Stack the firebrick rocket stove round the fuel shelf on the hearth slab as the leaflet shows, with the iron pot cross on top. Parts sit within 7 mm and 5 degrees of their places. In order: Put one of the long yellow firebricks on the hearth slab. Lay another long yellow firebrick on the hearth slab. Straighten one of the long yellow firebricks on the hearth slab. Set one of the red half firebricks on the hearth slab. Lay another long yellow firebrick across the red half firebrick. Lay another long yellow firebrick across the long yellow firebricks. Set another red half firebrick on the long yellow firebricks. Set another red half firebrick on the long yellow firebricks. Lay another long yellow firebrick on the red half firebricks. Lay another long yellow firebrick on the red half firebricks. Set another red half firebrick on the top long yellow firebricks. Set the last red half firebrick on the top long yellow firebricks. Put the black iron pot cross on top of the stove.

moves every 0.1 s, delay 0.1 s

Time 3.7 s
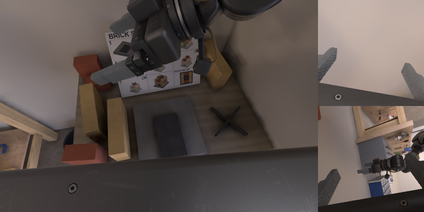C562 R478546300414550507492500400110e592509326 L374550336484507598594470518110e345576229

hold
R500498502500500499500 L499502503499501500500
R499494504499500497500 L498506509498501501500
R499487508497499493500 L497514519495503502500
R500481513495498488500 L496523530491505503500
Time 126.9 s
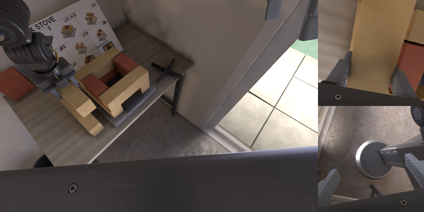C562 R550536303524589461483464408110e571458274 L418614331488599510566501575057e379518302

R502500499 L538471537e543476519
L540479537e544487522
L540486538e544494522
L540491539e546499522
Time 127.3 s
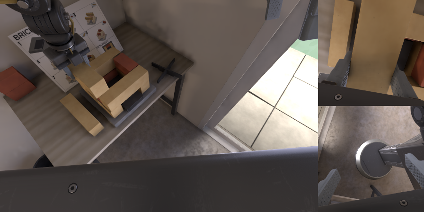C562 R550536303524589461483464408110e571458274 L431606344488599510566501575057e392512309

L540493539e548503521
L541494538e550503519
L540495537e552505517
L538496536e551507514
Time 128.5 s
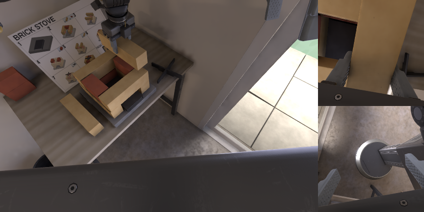C562 R550536303524589461483464408110e571458274 L462608376488599511567500575057e434519323

hold
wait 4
L501498497
L501504497
L501512497
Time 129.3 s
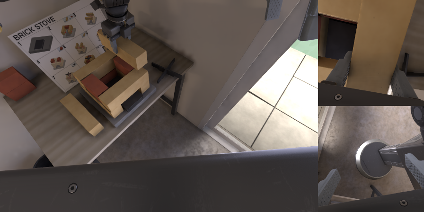C562 R550536303524589461483464408110e571458274 L462609376488599511567500575057e433521323

L500515499
L501515499
L501510498
L501504498
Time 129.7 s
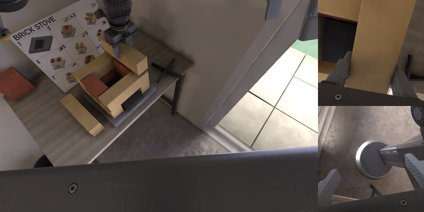C562 R550536303524589461483464408110e571458274 L463617376488599511567500575057e433526325

L500505498500500500517
hold
L500500497500500500500
hold
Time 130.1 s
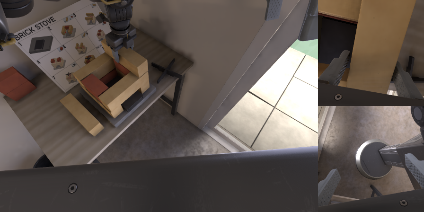C562 R550536303524589461483465408110e571458275 L462618376488599511567500575074e433527326

L500501500
L500495500
L499485500e501487497
L494470500
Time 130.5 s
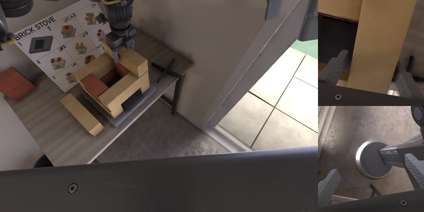C562 R550536303524589461483464408110e571458274 L462617376488599511567500575074e433525325

L487460501500500500508
L475458499
L464463495
L456473484
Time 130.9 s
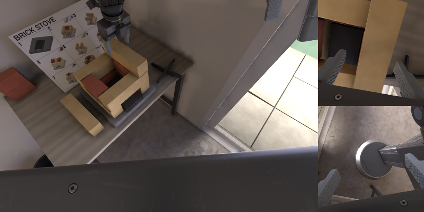C562 R550536303523589461483464408110e571458275 L455603376488599511567500575082e425514321

L453484472
L455493462e444485478
L459499456
L464505452
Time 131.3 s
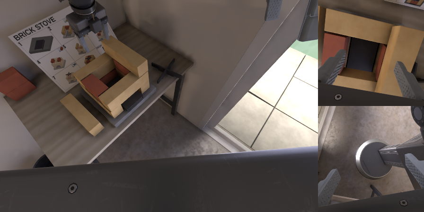C562 R550536303523589461483464408110e571458274 L438597364488599512567499575082e404508313

L468509450
L471514449
L473518449e462507479
L475524450e466510481
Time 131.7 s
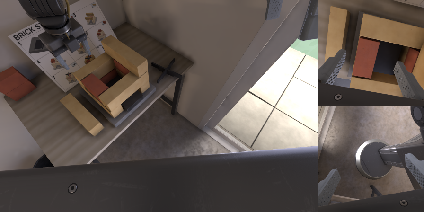C562 R550536303523589461483464408110e571458274 L426600347488599512567499575082e389509306

L478530453e470515485
L481538458
L484543464
L489545475
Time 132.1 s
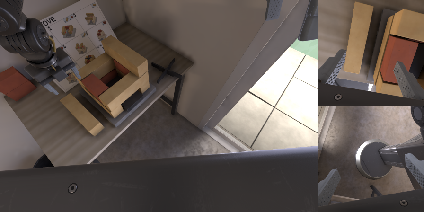C562 R550536303524589461483465408110e571458275 L417614327488599512567499575082e375518300

L494542484
L498532492
L499521497
L500510500
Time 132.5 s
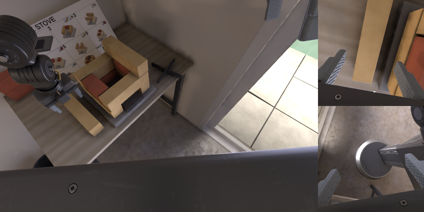C562 R550536303524589461483464408110e571458274 L414629320488599511566500575082e373529301

hold
hold
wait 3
L500500501
hold
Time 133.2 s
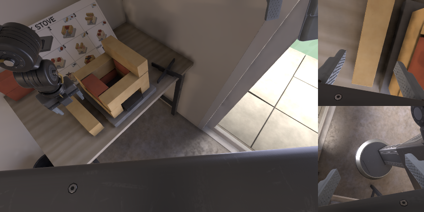C562 R550536303524589461483464408110e571458274 L414630321488599511567500575082e373529302

hold
L501500500
hold
hold
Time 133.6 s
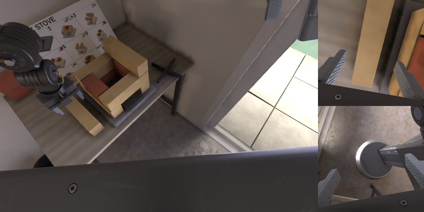C562 R550536303524589461483464408110e571458274 L414631321488599511567500575082e373530302

L499507501e502502502
L498516502
L496529503e499527504
L495539504e493540501
